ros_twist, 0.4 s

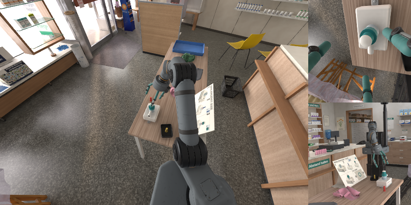R 560 369 210, -9 33 -94, 61 -73 -31, 114. Base. Camera 13 191 865, 61 18 -77, 29 -96 0

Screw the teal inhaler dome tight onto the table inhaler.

twist: {linear: {x: 0.009, y: -0.032, z: 0.078}, angular: {x: 0.57, y: 0.14, z: 0.00}}
gripper: {position: 0.128}
cmd_vel: {linear: {x: 0.000, y: 0.000}, angular: {z: 0.000}}
